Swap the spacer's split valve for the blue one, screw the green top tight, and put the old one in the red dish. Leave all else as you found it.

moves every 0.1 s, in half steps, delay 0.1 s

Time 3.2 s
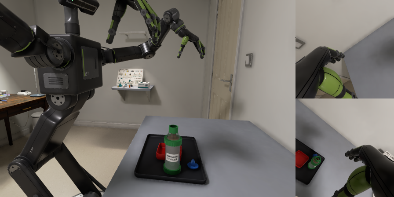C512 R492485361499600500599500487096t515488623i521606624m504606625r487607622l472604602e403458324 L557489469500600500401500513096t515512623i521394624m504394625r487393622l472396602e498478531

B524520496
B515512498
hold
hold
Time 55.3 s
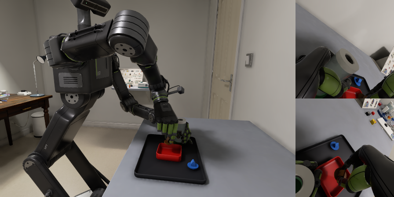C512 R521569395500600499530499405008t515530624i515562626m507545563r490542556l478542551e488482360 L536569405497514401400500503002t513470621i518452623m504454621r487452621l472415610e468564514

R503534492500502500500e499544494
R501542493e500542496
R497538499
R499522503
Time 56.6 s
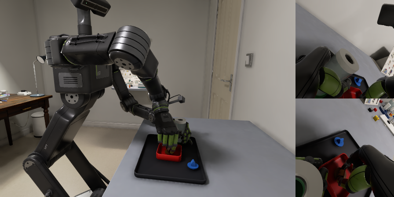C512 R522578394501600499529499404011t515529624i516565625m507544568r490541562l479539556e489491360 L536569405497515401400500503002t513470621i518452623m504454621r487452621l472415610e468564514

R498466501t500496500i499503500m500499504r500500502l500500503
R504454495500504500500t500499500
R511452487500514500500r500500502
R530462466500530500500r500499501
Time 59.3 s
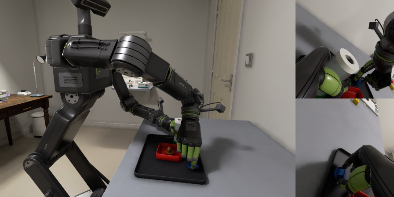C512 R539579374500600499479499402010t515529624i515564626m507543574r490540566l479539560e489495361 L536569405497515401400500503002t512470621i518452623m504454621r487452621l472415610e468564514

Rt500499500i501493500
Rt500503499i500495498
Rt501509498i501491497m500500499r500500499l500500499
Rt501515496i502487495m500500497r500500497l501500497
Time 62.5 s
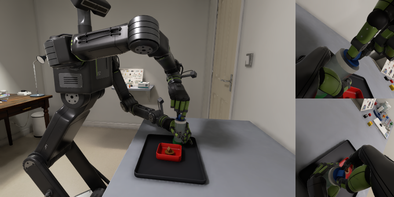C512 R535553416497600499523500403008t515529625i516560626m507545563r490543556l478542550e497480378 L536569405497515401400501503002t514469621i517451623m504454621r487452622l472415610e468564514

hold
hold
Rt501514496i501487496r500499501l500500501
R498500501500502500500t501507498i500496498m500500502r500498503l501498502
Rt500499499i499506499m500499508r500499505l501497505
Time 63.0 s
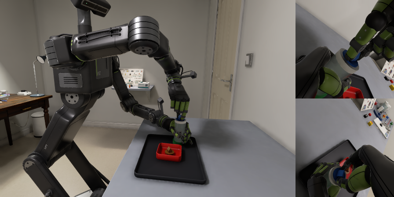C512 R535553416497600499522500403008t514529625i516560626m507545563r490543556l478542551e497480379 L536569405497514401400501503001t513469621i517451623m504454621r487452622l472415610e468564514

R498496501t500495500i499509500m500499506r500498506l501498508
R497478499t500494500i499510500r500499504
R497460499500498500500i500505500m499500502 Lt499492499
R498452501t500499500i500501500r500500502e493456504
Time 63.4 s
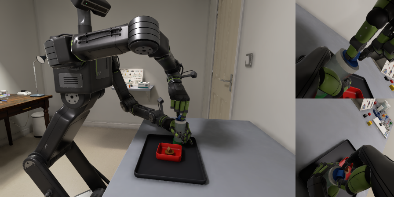C512 R535552416497600499522500402016t515525624i515568625m507543569r490541562l479539558e497479378 L536569405497514401400500503001t513469621i517451623m504454621r487452622l472415610e468564514

R498456501m500500502r500500502e492452506
R498472501m500500502r500500502e495468507
R498490501m500500502r500500502e498492501
Rm500500502e501500502
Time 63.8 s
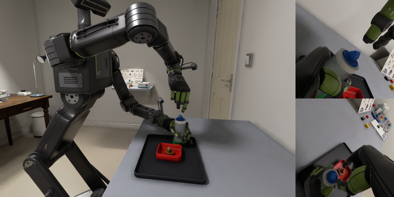C512 R535544416497600499522500403017t515524624i515570625m506543572r490541565l479539559e495471379 L536569405497514401400500503002t512470622i517451623m504454621r487452622l472415610e468564514

Rm500500502
hold
Rt500496501i500505501m500500505
Rt500485502i502516502m499505522
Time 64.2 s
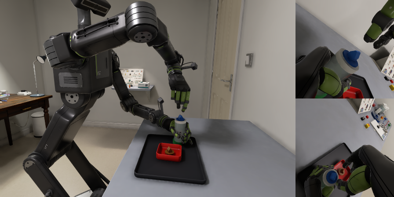C512 R535543416497600499522500403017t515524624i515570625m506543574r490541566l479539559e495471379 L536569405497514401400500503002t512470622i517451623m504454621r487452622l472415610e468564514

Rt500473501i505526501m498527543
Rt501472498i507527498m498554543
Rt501478496i506517497m500551526
Ri504510497m502536507
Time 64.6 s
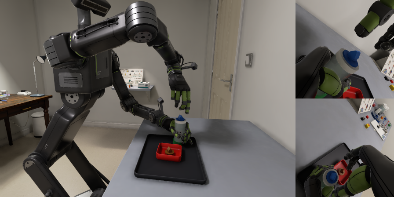C512 R535543416497600499522500403079t515496625i521599626m504581623r490541566l479539559e495471379 L536569405497514401400500503002t512470622i517451623m504454621r487452622l472415610e468564514

Ri502505499m502517501
Rm501508500
hold
hold
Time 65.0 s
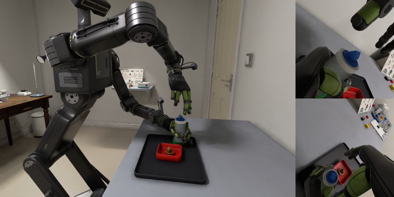C512 R535543416497600499522500403096t515488623i524606624m506606625r490541566l479539559e495471379 L536569405497514401400500503002t512470622i517451623m504454621r487452622l472415610e468564514

hold
R498494501500496500500t500502501i500499501m500499500
R498472505500474500500t500518502i500488501m500488500
R499446512501448497500i500486501
R499430525501424497500i500487500m500488500
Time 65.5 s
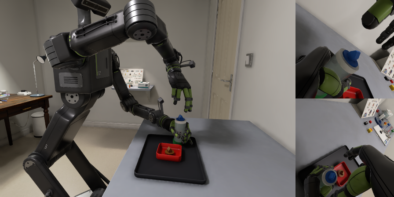C512 R535540417497600499536500407086t515498625i524598625m506599625r490541566l479539559e494469378 L536569405497514401400500503002t512470622i517451623m504454621r487452622l472415610e468564514

R502430539499408498500t500498500i500499500m500499500e468454469
R505444554499402498500t500504500i500496500m500495500r500500499l500500499e472466472
R505460563501402497500t500502500m500495500r500499500l500499500e478486471
R505478567502402499500t500502499e487504471
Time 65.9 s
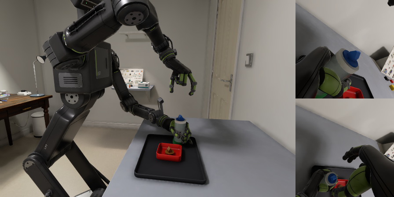C512 R536526428500600497591499459069t516506625i524589625m506590625r490540565l479539559e487460370 L536569405497514401400500503002t512470622i517451623m504454621r487452622l472415610e468564514

R506496569500400500500t499500500m500499500r500500501l500500501e495520473
R505512567502400499500t500507500i500495500m500497500r500501499l500501499e501532475
R504526561502402499500t500501500i500499500m500499500r500501500l500501500e504542478
R504534552503406501500e508546485
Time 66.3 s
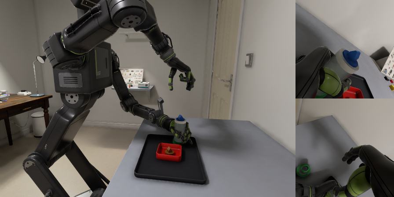C512 R538527441501600496597500524063t515509625i524585625m506588625r490540565l478539559e486463366 L536569405497515401400500503002t512470622i517451623m504454621r487452622l472415610e468564514

R503540546503412501500i500502500r500500501e512540496
R502542539503416501500e515542503
R501544533503422501500
R501546529503424501500e523586510
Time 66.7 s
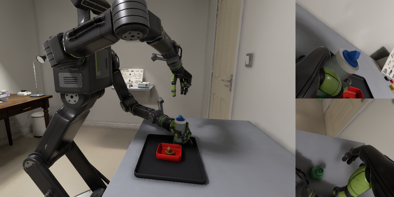C512 R539537451502600498556501583066t515507624i524587625m506588625r490541566l478540559e490475365 L536569405497515401400500503002t512470622i517451623m504454621r487452622l472415610e468564514

R501550524501424502500e526622520
R501556520500422500500e524634537
R500564518500414500500e518630561
R499574516500406500500e520598586
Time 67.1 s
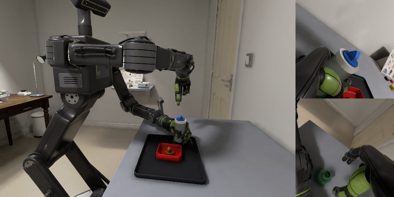C512 R540549456502600499500501600066t515507624i524587625m506588625r490541566l478540559e495502374 L536569405497515401400500503002t512470622i517451623m504454621r487452622l472415610e468565514

R497576513503408501500
R497574508502418499500
R498554505500442500500
R498524501500474500500
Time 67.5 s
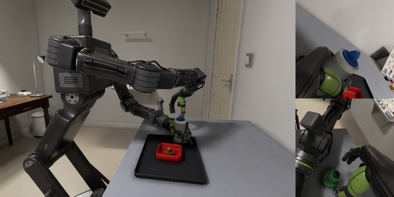C512 R539564458501600500447500585066t515507624i524587625m506588625r490541566l478540559e498511389 L536569405497514401400500503002t512470622i517451623m504454621r487452622l472415610e468564514

R499502498499494498500
hold
hold
hold
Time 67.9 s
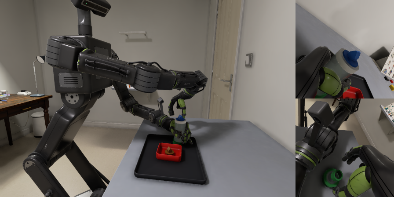C512 R540565458501600500442501581066t515507624i524587625m506588625r490541566l478540559e498512394 L536569405497514401400500503002t512470622i517451623m504454621r487452622l472415610e468564514

R498524501
R499548503
R498558501
R498554501
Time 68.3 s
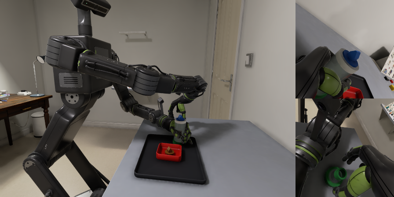C512 R540572458501600500442501581066t515507624i524587625m506588625r490541566l478540559e498514396 L536569405497514401400500503002t512470622i517451623m504454621r487452622l472415610e468564514

R498548501
R497536499
R497518499
hold
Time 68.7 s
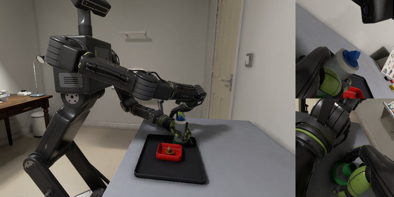C512 R540582458501600499442501581066t515507624i524587625m506588625r490541566l478540559e496519400 L536569405497514401400500503002t512470622i517451623m504454621r487452622l472415610e468564514

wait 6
Rt500505500i500495500m500495500
hold
R497498499t500505500i500495500m500495500
Rt500504500i500495500m500495500
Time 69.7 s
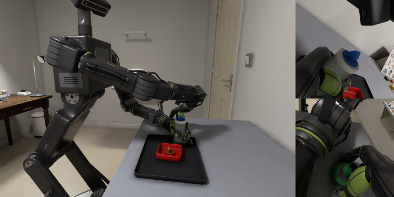C512 R540582458501600500442501581059t515510624i524583625m506584625r490541566l478540559e496519400 L536569405497514401400500503002t512470622i517451623m504454621r487452622l472415610e468564514

Rt500504500i500495500m500495500
R497498499t500504500i500495500m500495500
Rt500501500i500499500m500499500
Rt501514498i499495499m500494498r500500498l501500499
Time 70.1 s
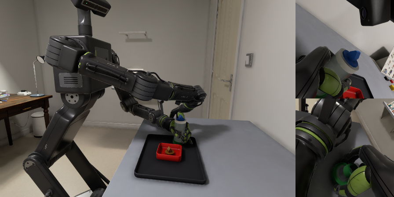C512 R540582458501600499442501581052t515512625i524579625m506579626r490541566l478540559e496519399 L536569405497514401400500503002t512470622i517451623m504454621r487452622l472415610e468564514

Rt502527495i499488498m500489497r500500497l501500497
Rt502535491i499483497m500484495
R497486499r500500497l501500497
R497464499t502535491i498481497m500482495r500500497e508478489
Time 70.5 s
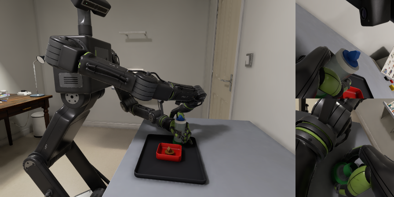C512 R540581458501600499442501581048t515515624i524578625m506579625r490540563l479540556e496519399 L536569405497514401400500503002t512470622i517451623m504454621r487452622l472415610e468564514

R499436498l500500498
R499412494r500500497l500500498
R496398484
R496392475t503535490r500501497l500501498
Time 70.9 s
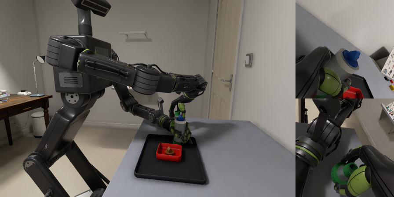C512 R540564456501600499442501581048t515515624i524578625m506578625r491540559l479540554e498511392 L536569405497514401400500503002t512470622i517451623m504454621r487452622l472415610e468564514

R494394463e506448459
R493402452
R493410438500482500500r499501498l500501498
R492420428500452500500
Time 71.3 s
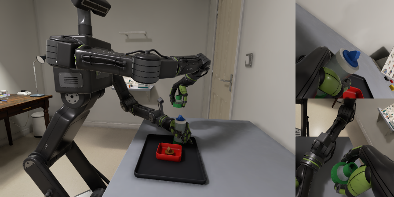C512 R539545448501600500441501581048t515515624i524578626m506578625r491541558l479541552e498503384 L536569405497514401400500503002t512470622i517451623m504454621r487452622l472415610e468564514

R491436417498428501500e506446511
R488454407498416501500e505432509 Le502500499
R489486404500412500500e501438502
R490526411501412502500e499458503
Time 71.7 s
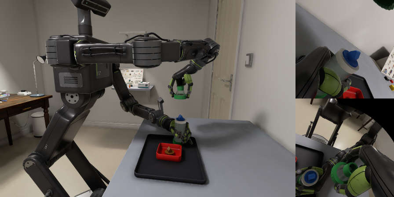C512 R537533428502600499408502539048t515515624i524578626m506578625r490542556l478541551e499491383 L536569405497514401400500503002t512470622i517451623m504454621r487452622l472415610e468564514

R494552431499424503500e499482507
R496562462498442501500e504508512
R495552487498462501500
R497524499
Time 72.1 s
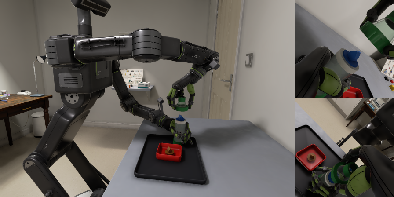C512 R536544416501600500401501489048t515515624i524578626m506578625r490542556l478541551e499487383 L536569405497515401400500503002t512470622i517451623m504454621r487452622l472415610e468564514

hold
hold
R497518504497500499500
R499538507
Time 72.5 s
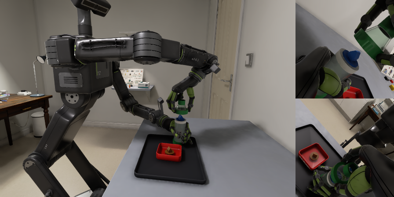C512 R536546416500600499401500485048t515515624i524578626m506578625r490542556l478541551e499488384 L536569405497515401400500503002t512470622i517451623m504454621r487452622l472415610e468564514

R499538507498500501500
R499526503t504535490i497481496r500501500
R496520502
R498516501
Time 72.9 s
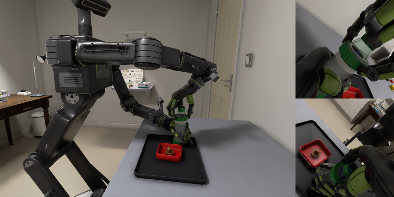C512 R536554417500600498401500485048t516515624i524578625m506578625r490542556l478541551e500492386 L536569405497515401400500503002t512470622i517451623m504454621r487452622l472415610e468564514

R498508501
hold
hold
R499502498500544500500e495506482
R499502498500586500500
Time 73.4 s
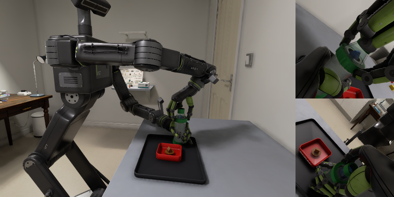C512 R536555417500600498401500485048t516515624i523578625m506578625r490542556l478541551e500494387 L536569405497514401400500503002t512470622i517451623m504454621r487452622l472415610e468564514

R498502496500600500500e479510434
R498502496500604500500
R499500498500604500500e464500413
R499500498500604500500
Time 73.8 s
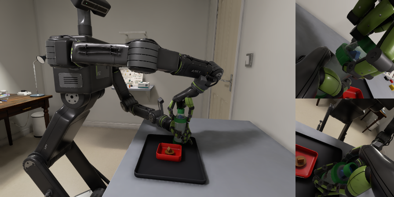C512 R536555417499600498414500552048t516515624i523578625m506578625r490542556l478541551e496495374 L536569405497514401400500503002t512470622i517451623m504454621r487452622l472415610e468564515

R499500498499604498500
R499500498499604498500e442490415
R499502498500604500500
R500500500502602499500e446472435
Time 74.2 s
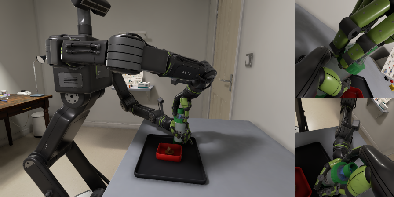C512 R536556417499600499474501597048t516515624i523578625m506578625r490542556l478541551e485494355 L536569405497515401400500503002t512470622i517451623m504454621r487452622l472415610e468564515

R500500500499590498500t501535491
R500500500499574498500e476450479
R501502502499566498500
R501500502499560498500e497436508
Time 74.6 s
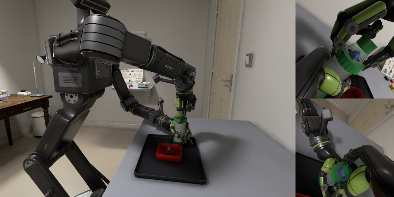C512 R536556417500600500545500589048t517515624i524578625m506578625r490542556l478541551e475483345 L537569405497515401400500503002t512470622i517451623m504454621r487452622l472415610e468564515

R501500502500554500500
R500500500500550500500e500480504
R500500500500548500500e495520491
R500502500499556498500e494548485
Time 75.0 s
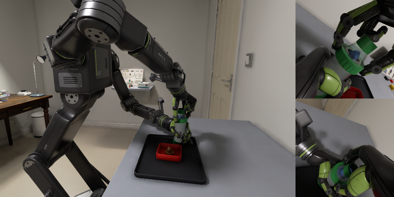C512 R536556417500600501573499569048t516514624i524578625m506577625r490542556l478541551e475476346 L537569405496515401400500504002t512470622i517451623m504454621r487452622l472415610e468564515

R500500500499572498500e503556494
R502500499499586498500
R503500501501596497500
R503498501501602497500e553518554
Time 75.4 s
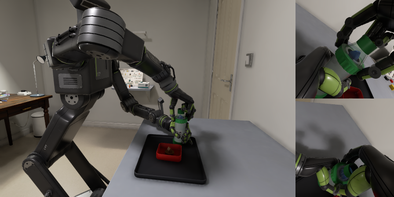C512 R535556417501600501597499524048t515514624i523577625m506577625r490542556l478541551e476485346 L536569405497515401400500503002t512470622i517451623m504454621r487452622l472415610e468565515

R503498501499604498500
R503500501499604498500e560518577
R500498500499604498500
R498498501498604501500e549512581
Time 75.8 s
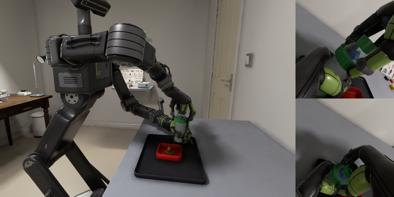C512 R536555417503600501582498442048t514514624i523577625m506577625r490542556l478541551e490491363 L537569405496515401400500504002t512470622i517451623m504454621r487452622l472415610e468563515

R496500502498602501500e542482586 Le493512499
R496498502497592499500e534460584
R498498501497556499500
R498498501498520501500t506536490i498483496m500484496
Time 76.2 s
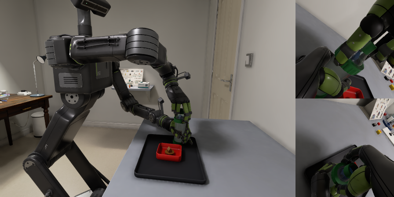C512 R536556417504600499531498405048t513514624i523577625m506577625r490542556l478541551e497487376 L537569405497514401400500503002t512470622i517451623m504454621r487452622l472415610e468564515

R497498499
hold
Rt504526495i499488498m501488497e501492506
R500498500500502500500t500507499i500496499m500496499 Le499502498
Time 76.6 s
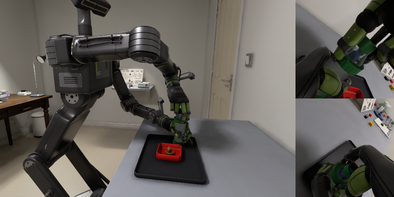C512 R536556417503600499522498403048t514514624i523577625m505578625r490542556l478541551e497486378 L537569405497514401400500503002t512470622i517451623m504454621r487452622l472415610e468564515

Rt499498500i500501500m500501500
Rt499497500i500503500m500503500
R498498501499490498500t500495500i500505500m500505500e500484504
R499498503499452498500t502490500i500511500m500512500r500498503l501498503e491470482
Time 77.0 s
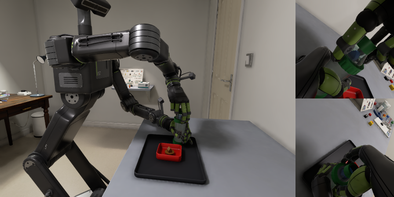C512 R536556417503600499521498402053t513511624i524579625m505580626r490542556l478541551e497485378 L537569405497514401400500503002t512470622i517451623m504454621r487452622l472415610e468564515

R498498501500416500500t502493500i500508500m501509500r500498506l500498505
R497498499500402500500t501497500m501504500r500498505l500499504
R499498498499398498500l500500502 Lt499490498i502512495
R499496498499398498500t500501500r500500502l500500502
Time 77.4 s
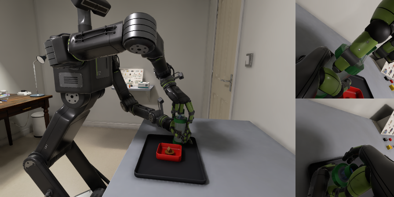C512 R536556417503600500568498427070t514504624i524588625m506590626r490540561l478540555e493479370 L536569405497514401400500503002t512470622i517451623m504454621r487452622l472415610e468564514

R497498499498398501500r500500502e448486426
R498498501498398501500r500500502
R498498501500402500500r500500502l501500502e450488443
R500498500500412500500r500500502
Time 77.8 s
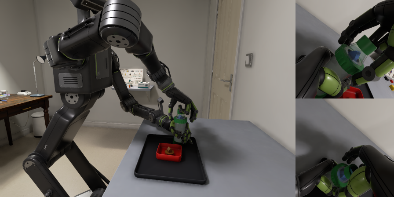C512 R536556417502600500600498496069t514504624i524588625m506589626r490540563l478539557e482477354 L536569405497515401400500503002t511469621i517451623m504454621r487452622l472415610e468564514

R500498500501420502500t501501500r500500502e477468485
R499498503501432502500l500500501
R499496503502448499500e500458518
R499498503502458499500e504470516
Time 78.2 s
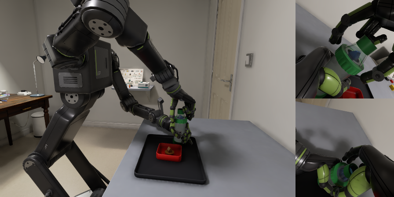C512 R536556417501600500582499558069t515505624i524588625m506589626r490540566l479539559e477468351 L536569405497515401400500503002t511469621i517451623m504454621r487452622l472415610e468564514

R501496502500464500500e502508499
R500496500500464500500
R496500500500462500500e490566467
R496500500500454500500 Lt501491498
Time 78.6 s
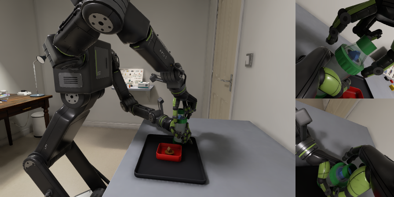C512 R536556417500600501565499576069t515505624i524588625m506589626r490540566l478539559e477471349 L536569405497515401400500503002t511469621i517451623m504454621r487452622l472415610e468564514

R497498499500442500500
R496496502500436500500
R496498502500424500500
R496500502500410500500e543540543
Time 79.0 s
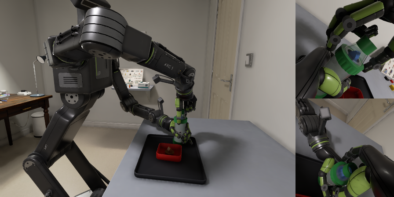C512 R536556417499600500523500597068t515505624i524588625m506589626r490540566l478539559e479489348 L536569405497515401400500503001t512468621i517452623m504454621r487452622l472415610e468564514

R498500501500400500500
R499498503500398500500
R497498504500398500500e559510589
R496498502499398498500
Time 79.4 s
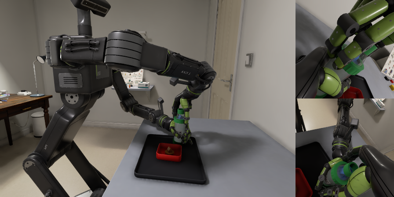C512 R536556417499600500452499588068t515505624i524588625m506589626r490540566l478539559e490494363 L536569405497515401400500503001t512468621i517452623m504454621r487452622l472415610e468564514

R498498501499398498500
R498500501497398499500e541498596
R498498501497396499500
R499498498496398497500
